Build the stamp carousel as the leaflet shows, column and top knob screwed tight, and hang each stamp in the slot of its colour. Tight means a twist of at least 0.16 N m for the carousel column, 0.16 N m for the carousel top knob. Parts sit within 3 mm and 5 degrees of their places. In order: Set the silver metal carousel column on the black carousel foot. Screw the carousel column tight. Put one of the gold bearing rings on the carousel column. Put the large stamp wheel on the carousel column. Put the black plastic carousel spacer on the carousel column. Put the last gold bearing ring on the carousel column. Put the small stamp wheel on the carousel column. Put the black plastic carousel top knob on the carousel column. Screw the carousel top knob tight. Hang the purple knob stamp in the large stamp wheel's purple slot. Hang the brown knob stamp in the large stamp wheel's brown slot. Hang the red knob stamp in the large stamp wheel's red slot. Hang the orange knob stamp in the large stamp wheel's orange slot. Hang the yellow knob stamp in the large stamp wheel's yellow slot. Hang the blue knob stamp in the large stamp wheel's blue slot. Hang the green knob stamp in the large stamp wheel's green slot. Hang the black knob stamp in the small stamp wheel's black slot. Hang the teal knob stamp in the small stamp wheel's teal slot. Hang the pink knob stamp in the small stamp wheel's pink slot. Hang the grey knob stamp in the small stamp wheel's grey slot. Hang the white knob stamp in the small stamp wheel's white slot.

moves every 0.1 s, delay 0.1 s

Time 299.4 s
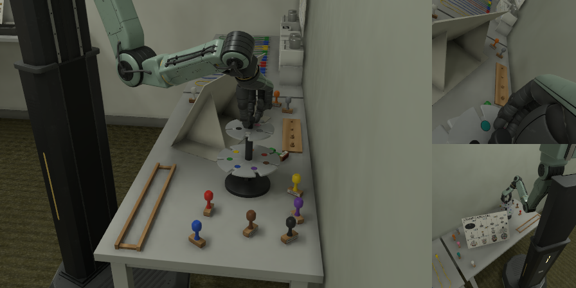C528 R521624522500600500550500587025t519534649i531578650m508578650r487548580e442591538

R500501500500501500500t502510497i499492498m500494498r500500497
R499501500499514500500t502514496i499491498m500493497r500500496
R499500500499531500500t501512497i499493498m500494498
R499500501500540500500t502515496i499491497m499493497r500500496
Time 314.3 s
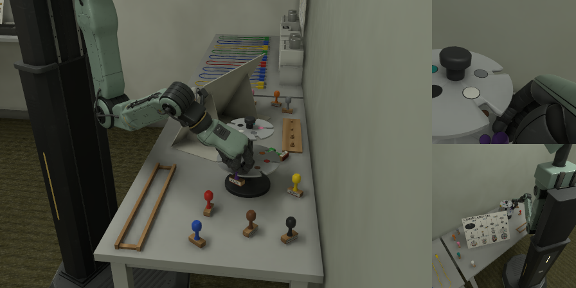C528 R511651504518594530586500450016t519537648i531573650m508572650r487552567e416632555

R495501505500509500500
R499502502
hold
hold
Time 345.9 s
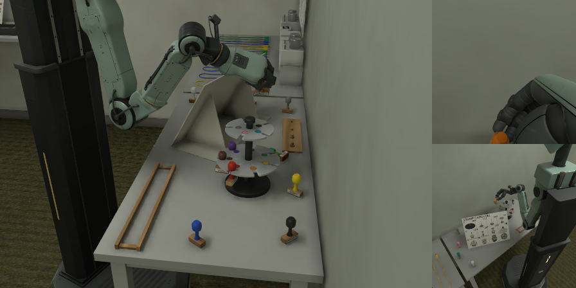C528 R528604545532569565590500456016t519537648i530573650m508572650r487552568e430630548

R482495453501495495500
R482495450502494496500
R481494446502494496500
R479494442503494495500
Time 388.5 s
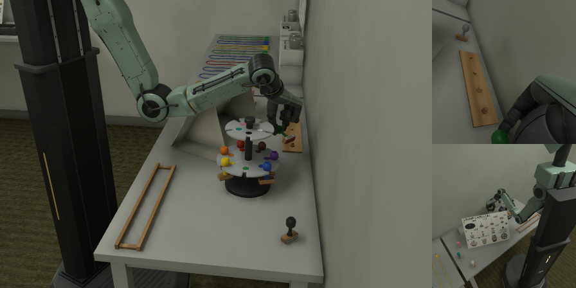C528 R549648556496600505581501559009t520535648i521576650m508552581r487550572e451624550

R507460456518528509500m500501499r500501499
R503465450521525506500t500506499i500495499
R499473445524521503500t501507499i501494499m500501498r500501498
R495480442525517499500t500505499i500495499m500501498
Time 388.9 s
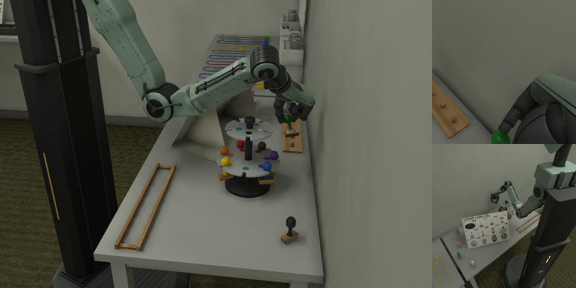C528 R551631537492593537597499523009t520536648i521576650m508553580r487551571e458619538

R493485440526515495500t500507498i501493498m500501498r500500498
R491488439526514493500t500508498i501492498m500500498
R486494440527512493500t501509498i501491498m500500498r500501498
R479503443527511494500t502510497i502490497
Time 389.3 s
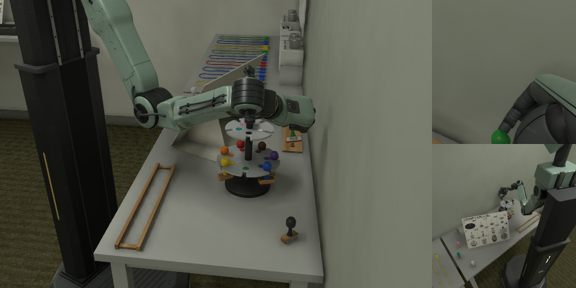C528 R549623512509571570599489498009t519536648i521575650m508554577r487551569e454617524

R471515451526509497500
R463528466522506500500t501511497i501489497
R457537478519503502500i501490497
R456541485517501503500
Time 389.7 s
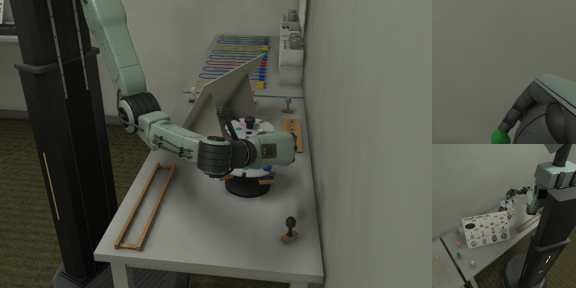C528 R535630493521540589598489482009t520536648i521575650m508554576r487552567e445617515

R458541488515499504500
R462539491513499503500
R471533496510499502500
R483525504506499502500
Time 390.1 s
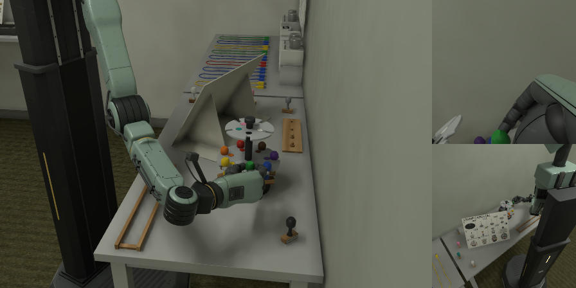C528 R519645489520521596598497480009t519536648i521575650m508554576r487552567e438617511

R493516507502499502500
R498507505500499501500t501509498i501491498
Rt502506499i501495499
R500500500t501504499i500496499m500500501r500499501
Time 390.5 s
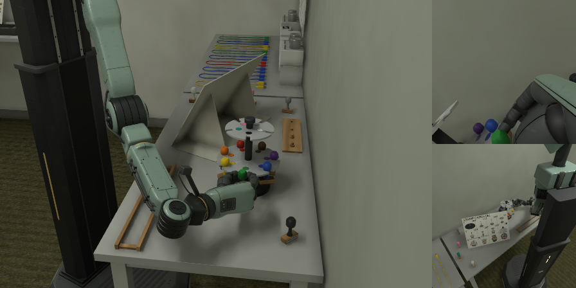C528 R515652490519515597598500481009t519536648i521575650m508554576r487552567e437617511

Rm500500502r500499502
R501501503m500499503
R502502510i501495499r500499502
R503503515
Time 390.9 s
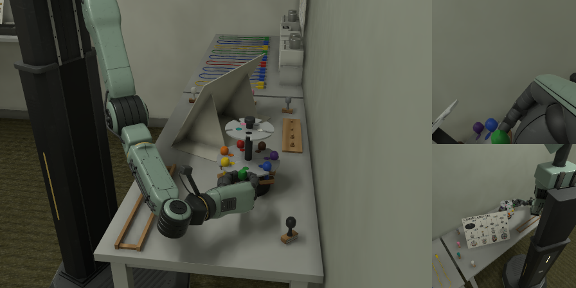C528 R515653491519515597598500481009t520536648i521575650m508553578r487551569e437617511

R503503516
R503501514
R502500512
R502500510
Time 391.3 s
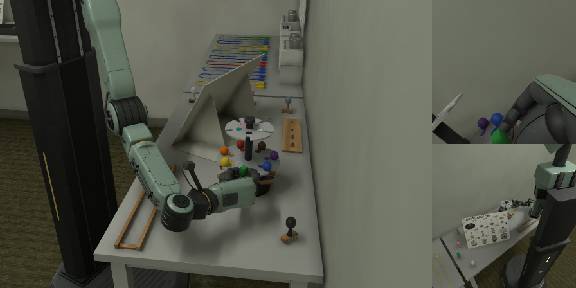C528 R516653498519516597598500481009t520536648i521575650m508553579r487550570e436620517

R502501508
R501502505
R500503503
R500503501
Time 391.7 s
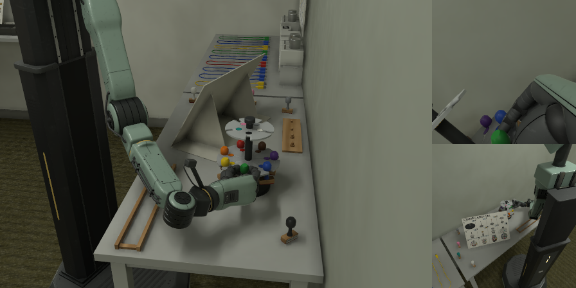C528 R517654501519515597598500481009t520536648i521576650m508553579r487550570e435622520

hold
hold
Rt501504500i500496499m500500501
Rt500501500i500498500
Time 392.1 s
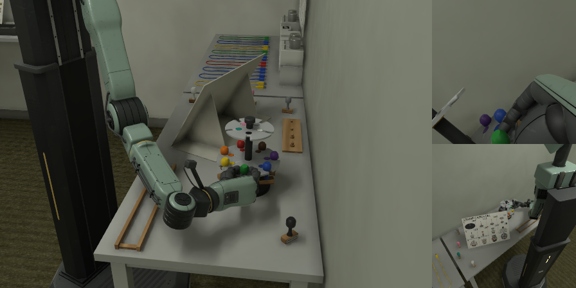C528 R517655501519515597598500481009t520536648i521576650m508553579r487550570e435622520

Rt500499500i500501500m500500499
Rm500500499
Ri500501500
Rt500499500i500501500
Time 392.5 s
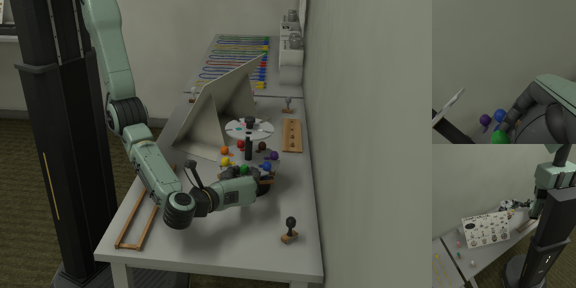C528 R517655501519515597598500481011t520534648i521577650m509553579r487550570e435622520

Rt500497500i500503500
Rt500493500i499507500m500500502r500499502
Rt500492500i499509500m500498504r500499506
Rm499500507r500499507
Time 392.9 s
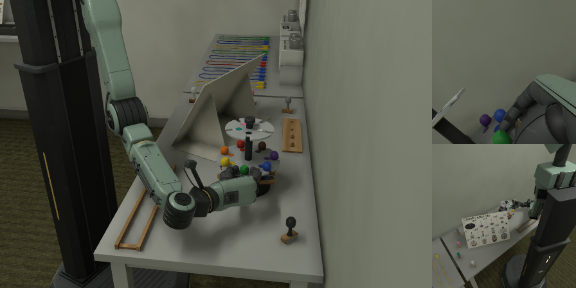C528 R517655501519515597598500481018t519530648i520582650m509553580r487549571e435622520

Rm499500508r500499506
hold
Rr500500502
Rm500501502
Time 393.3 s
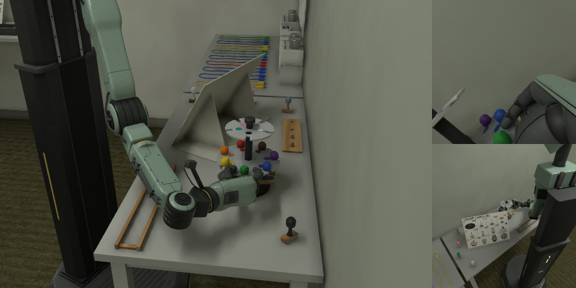C528 R517655501519515597598500481025t519526648i520587650m508552588r487548579e435622520

hold
R499497496
R498494492
R498493488
R497493486
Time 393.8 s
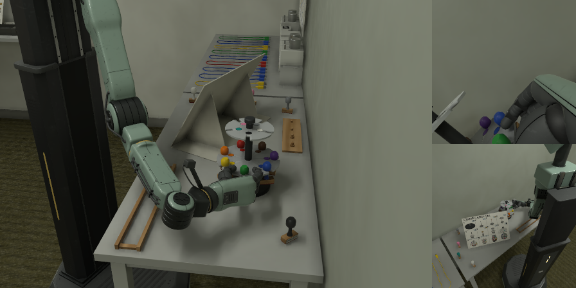C528 R516653499519515597598500481025t519525648i520587650m508553589r487549579e435621519

R497492485
R497492485
R498494490
hold
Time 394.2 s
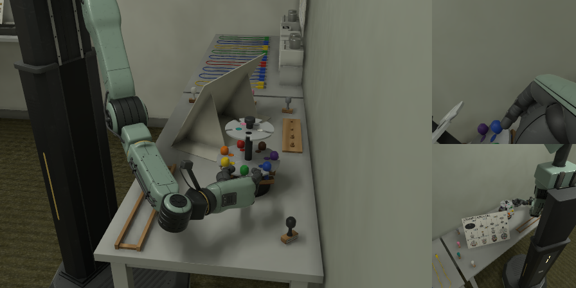C528 R515650493519515597598500481025t519525648i520587650m508553589r487549579e436619514

R500500500
hold
hold
Rt500497501i500504501m500500504
Rt500486503i502513502m499503522
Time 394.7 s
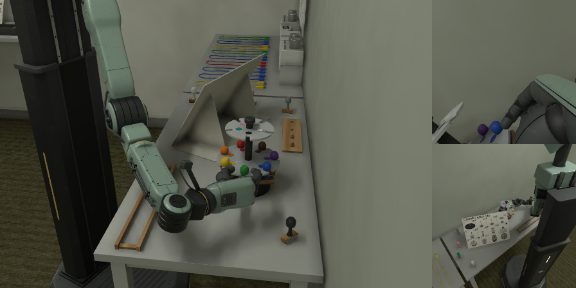C528 R515650492519515597598500481025t519525648i520587650m508553589r487549579e436618513

Rt500474501i506527501m498527548
Rt501470499i506530498m499555553
Rt500475497i507522497m501567535
Rt500486497i506512497m502542511
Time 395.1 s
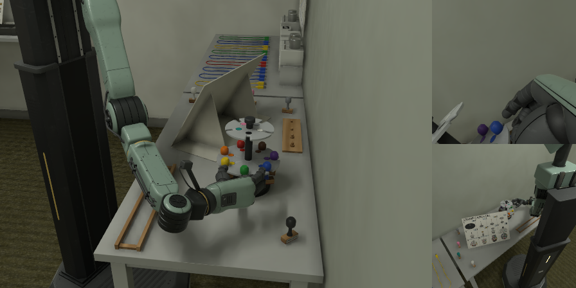C528 R515650492519515597598500481075t519501650i525614652m506577638r487549579e436618513

Rm502523500
hold
hold
Rm500501500
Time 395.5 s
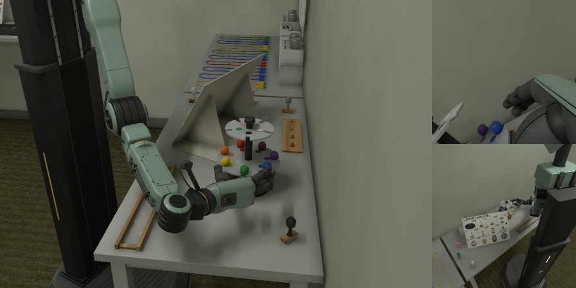C528 R515650492519515597598500481115t519487647i531625649m508625650r487549579e436618513

R501499498498501501500t500508501i500493501m500496500
R504498493494502501500t500511501i500490501m500492500
R507497488490504502500t500513501i500488501m500489500
R510496483486505503500t500511500i500489500m500489500
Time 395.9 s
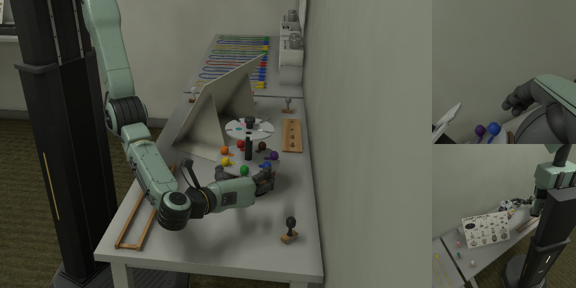C528 R516649490520520596598500480107t519494648i531619650m508622649r487549579e436619513

R512495480483506505500t500511500i500489500m500489500
R515493477481508506500t500511500i500490500m500489500
R516493475479509507500t500511500i500490500m500489500
R517493474478509508500t500511500i500489500m500489500
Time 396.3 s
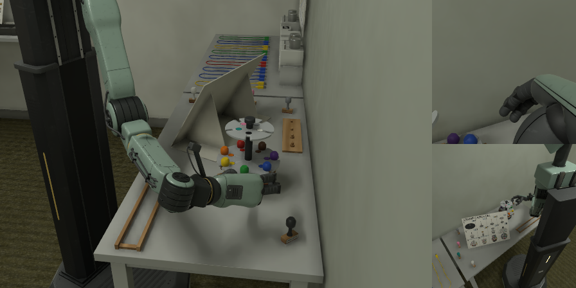C528 R521648481526544586596501470078t519508649i531605650m508607649r487549579e436619514

R517494475478509508500t500503500i500495500m500489500
R517494475479508509500t500503500i500495500m500495500
R517494477480508509500t500502500m500496500
R516495478482508509500t500503500
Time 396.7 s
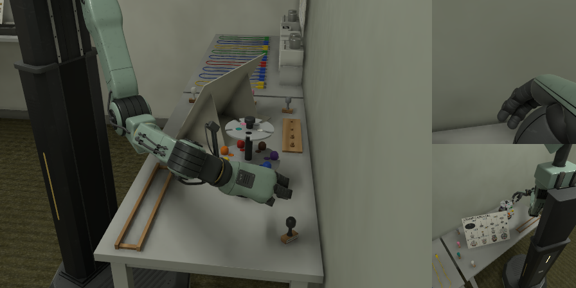C528 R529647469529572563591501458059t519516649i531595650m508594650r487549579e439618515

R515497480483507509500t500505500i500497500m500496500
R515500482484507509500t500499500i500499500m500499500
R513504485487506508500t500500501
R511508489490504506500t500499500i500501500
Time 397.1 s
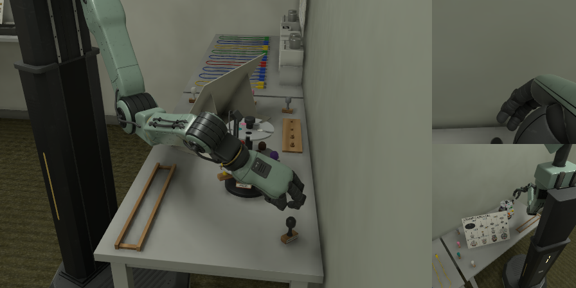C528 R536646458523589539585500448052t519520649i531592650m508591650r487549579e444617515

R508511493493503504500m500501500
R504514498
R501511501
R500506501
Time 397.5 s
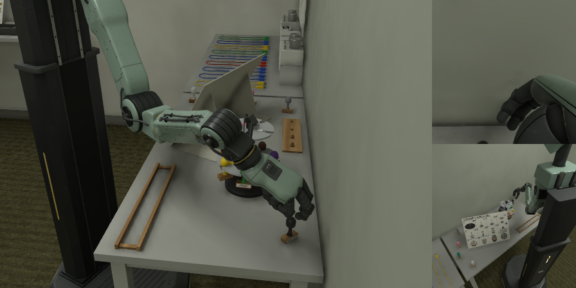C528 R539651454519594529583500444054t519519649i531593650m508593650r487549579e447616516

hold
hold
hold
R505513504499500500500t500503500i500497500m500497500
